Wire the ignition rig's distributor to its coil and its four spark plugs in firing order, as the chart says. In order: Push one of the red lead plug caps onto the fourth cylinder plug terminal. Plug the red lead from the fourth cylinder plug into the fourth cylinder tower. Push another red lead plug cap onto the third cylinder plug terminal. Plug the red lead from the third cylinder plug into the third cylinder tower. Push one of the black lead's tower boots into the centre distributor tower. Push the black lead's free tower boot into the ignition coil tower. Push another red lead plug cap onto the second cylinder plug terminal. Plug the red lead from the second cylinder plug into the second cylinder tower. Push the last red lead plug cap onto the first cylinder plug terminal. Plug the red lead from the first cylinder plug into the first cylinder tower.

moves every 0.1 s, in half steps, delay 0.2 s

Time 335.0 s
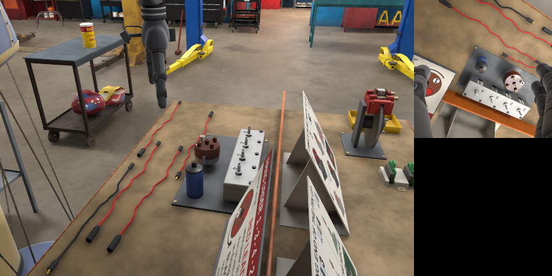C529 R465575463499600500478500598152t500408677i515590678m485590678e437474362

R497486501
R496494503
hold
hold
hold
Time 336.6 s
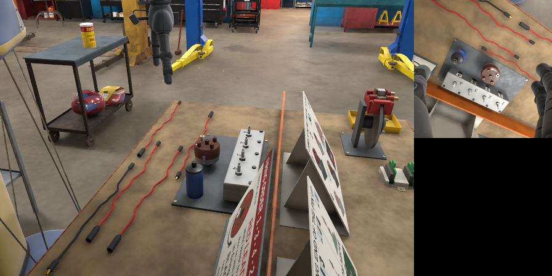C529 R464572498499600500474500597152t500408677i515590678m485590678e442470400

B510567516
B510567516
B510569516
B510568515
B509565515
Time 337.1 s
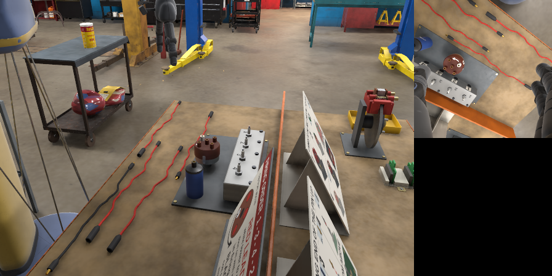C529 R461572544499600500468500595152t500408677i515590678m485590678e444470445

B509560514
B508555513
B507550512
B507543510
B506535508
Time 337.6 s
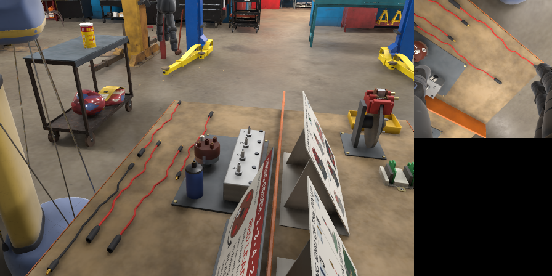C529 R455572586499600499463500593152t500408677i515590678m485590678e443470485

B504527506
B503519505
B501510503
B500503501
B500501500
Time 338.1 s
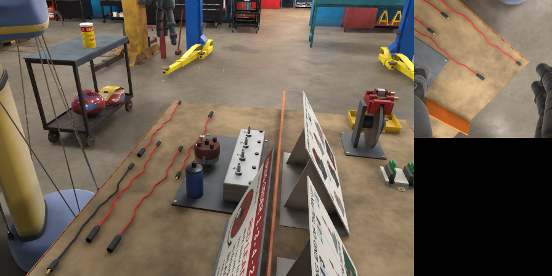C529 R452572606499600499461500592152t500408677i515590678m485590678e442470501

B500501500
B501502500
B501503500
B501504501
B501505501
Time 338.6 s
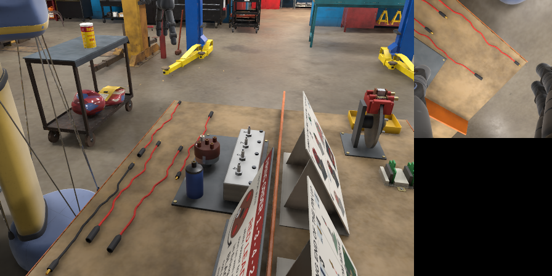C529 R452572607499600500461500592152t500408677i515590678m485590678e443470503

B501506501
R496498498 B501507502
B501507502
B501508502
B501509502
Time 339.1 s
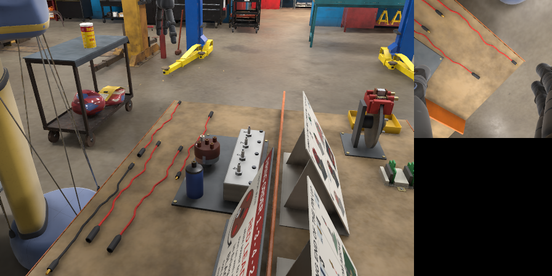C529 R451572611499600500460500592152t500408677i515590678m485590678e442470507

B501509502
B501509502
B502510502
B502510502
B502510502
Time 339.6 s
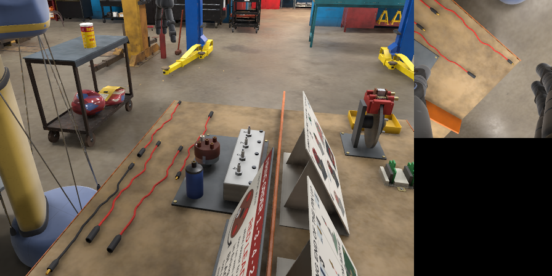C529 R449572617499600500459500591152t500408677i515590678m485590678e442470514

B502511503
B501511503
B501510502
B502510502
B502511503
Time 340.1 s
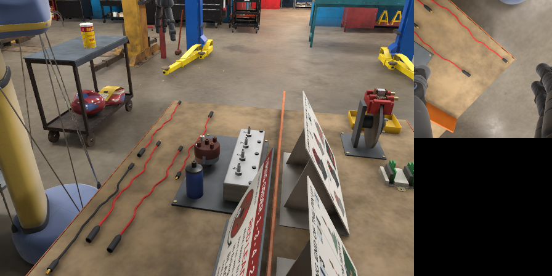C529 R448572625499600500459500591152t500408677i515590678m485590678e441470521

B501510502
B501509502
B502509502
B502509502
B501508502
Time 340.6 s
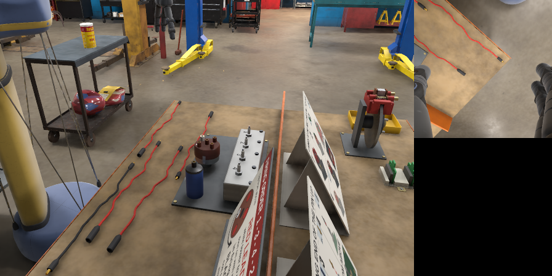C529 R446572631499600500458500591152t500408677i515590678m485590678e441470528

B501507502
B501506502
B501506501
B501505501
B501504501
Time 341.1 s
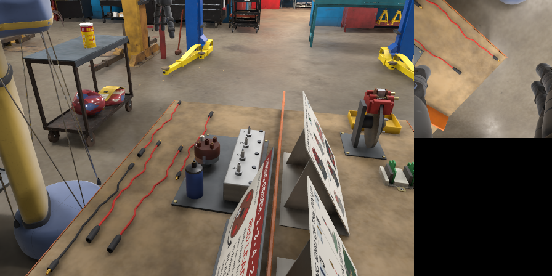C529 R445572636499600500457500590152t500408677i515590678m485590678e440470532

B500504501
hold
B500501500
hold
hold
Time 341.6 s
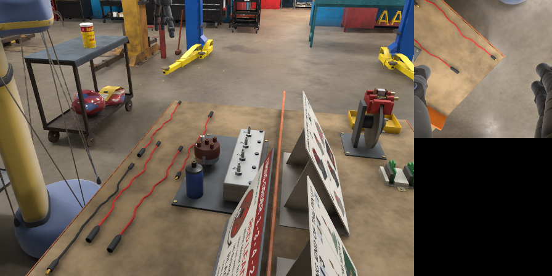C529 R445572639499600500457500590152t500408677i515590678m485590678e440470534

hold
hold
hold
hold
hold
hold
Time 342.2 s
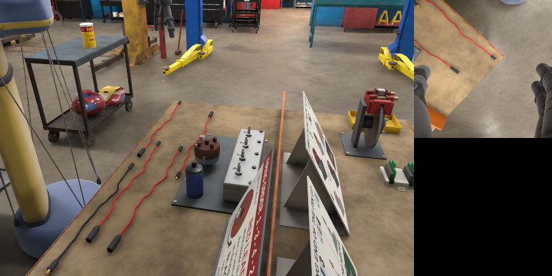C529 R445572639499600500457500590152t500408677i515590678m485590678e440470534

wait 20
R501500498504506500500t500503500i500497500m500497500e491504479
R506506497510512499500t500512500i500489500m500489500e482504461
R514512496519522499500i500488500m500488500
R520518493526532498500t500510499i500489499m500489499
R524522490531538496500t500508499i500490499m500490499
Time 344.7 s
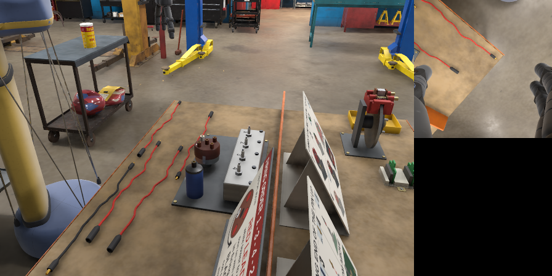C529 R446573639500600505463496593144t500416677i515583679m485583679e437471528

R524524490532542495500t500507500i500489500m500489500
R525524491532544495500t500506500i500488500m500488500e439538406
R524524493533544493500t500506500i500488500m500488500
R522522493533544493500t500507500i500488500m500488500
R520522493532546492500t500508500i500488500m500488500
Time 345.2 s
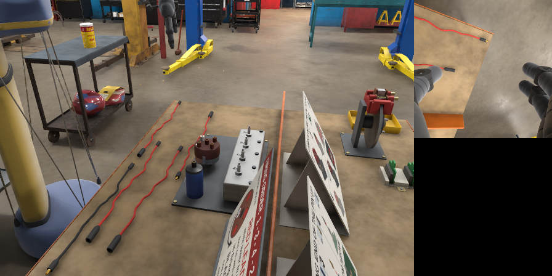C529 R454580637510595530499469595115t500428677i515565678m485565678e423481505

R520522493533546490500t500508500i500488500m500488500
R520522493533546490500t500509500i500488497m500488497
R518522492531546489500t500509500i500488491m500488491
R519522494532546488500t500510500i500487486m500487486
R518522496532544488500t500510500i500488486m500488486
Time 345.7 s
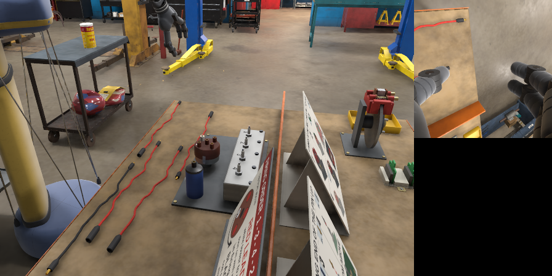C529 R461587635533582546534444576084t500440677i515547676m485547676e410490491

R518522496532544488500t500511495i500489490m500489490
R516522495533544486500t500512489i500491495m500491495e482528483
R516522495533542486500t500512485i500498499m500498499
R515520497532540488500t500512487i500497500m500497500
R514520496532536488500t500510492i500498500m500498500
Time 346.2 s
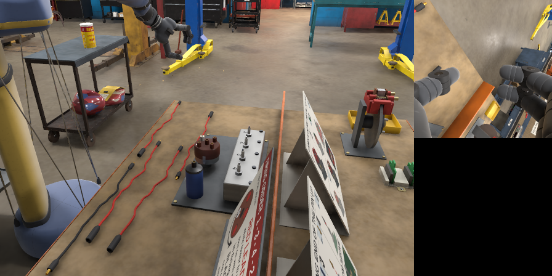C529 R467593634561564547551423538049t500458670i515529660m485529660e406498488

R514520496530534487500t500508497
R514518496529534488500t500501502i500499500m500499500
R514520499531534489500t500498503i500496499m500496499
R514520499532534488500t500502499i500499500m500499500
R515520497532534488500e531590569
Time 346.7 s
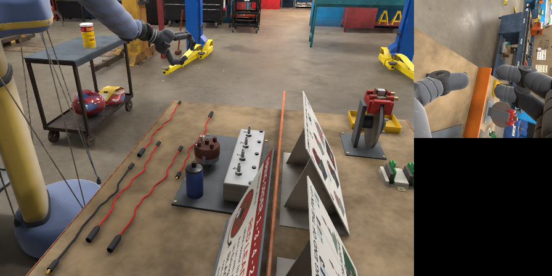C529 R473598633580546539551414497035t500469660i515527660m485527660e410514496

R517522498536536488500i500501500m500501500
R518522501540536490500
R512520499534532491500
R507512499524524493500
R505508498516518495500
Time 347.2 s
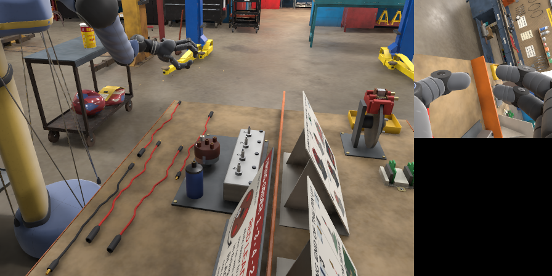C529 R479603632592529525538419455032t500472658i515526660m485526660e416537513

R505506503516516495500
R505508503518516496500e477562517
R506508501520516497500e454578505
R507510499522516498500e446580503
R509510500524518497500e445580509
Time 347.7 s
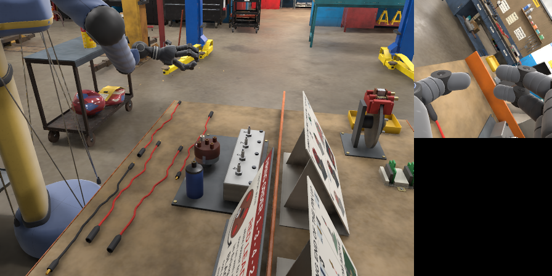C529 R482606631596523515527428436032t500472658i515526660m485526660e411552519

R509510500526518498500e445578514
R513512498532522499500e440584522
R516516500540528501500e436590534
R519518499546530502500e441586543
R519516499547528505500e445576543
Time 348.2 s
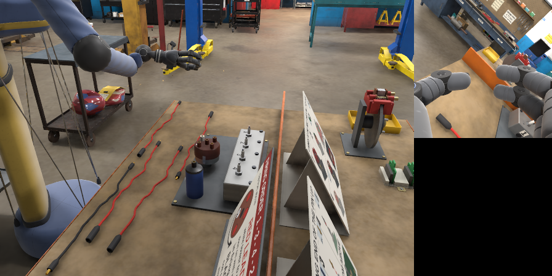C529 R486610630598520503513448415032t500472658i515526660m485526660e396575524

R519516499546528507500e444572545
R517514498545528509500e441568550
R516514500547528509500e438568553
R516514500546526511500e437566557
R513516500544526515500e435564562
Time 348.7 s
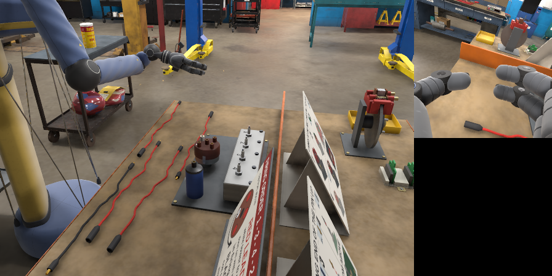C529 R492615629595530487490490401032t500472658i515526660m485526660e379595538

R509516500543526516500e432562572
R502518501543526516500e441552573
R499520502544526519500e461536561
R499520502543526521500e481522549
R499518502542524523500e486518547
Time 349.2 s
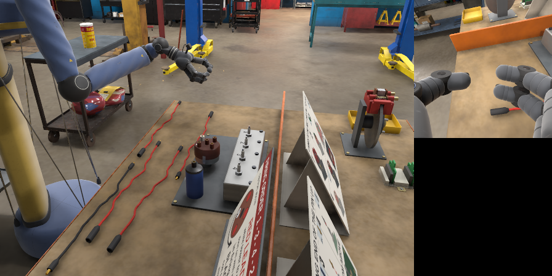C529 R495622628584551482464528411032t500472658i515526660m485526660e364610557

R500518500541526524500e482522554
R500518500541526524500e481522565
R499518502540526526500e481520569
R497518501538526527500
R498518499537526529500
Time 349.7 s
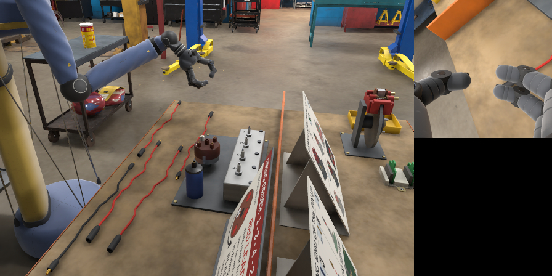C529 R495629628566574489436547439032t500472658i515526660m485526660e360615571

R498522499537526529500
R500520500536526531500
R500520500535526532500
R501520498533528531500
R501518498530528532500
